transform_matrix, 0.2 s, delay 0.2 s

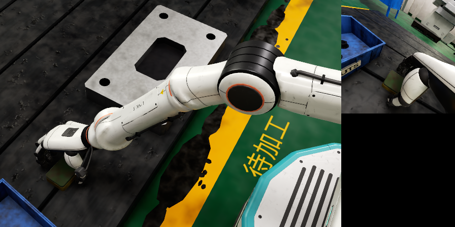R 812 120 89, 3 11 -99, 100 3 3, 93, tips 21 10 176, 30 124 178, 5 124 178, -18 124 173, -38 123 156. Camera 357 544 1164, 21 -57 -79, -88 -47 10
matrix: -0.032 0.999 0.029 0.812 0.993 0.028 0.113 0.120 0.112 0.032 -0.993 0.089; gripper: 0.093; thumb: 0.021 0.010 0.176; index: 0.030 0.124 0.178; middle: 0.005 0.124 0.178; ring: -0.018 0.124 0.173; little: -0.038 0.123 0.156

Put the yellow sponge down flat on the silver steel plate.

matrix: -0.032 0.999 0.028 0.810 0.993 0.028 0.113 0.119 0.112 0.032 -0.993 0.122; index: 0.030 0.124 0.177; ring: -0.018 0.125 0.173; little: -0.039 0.127 0.155
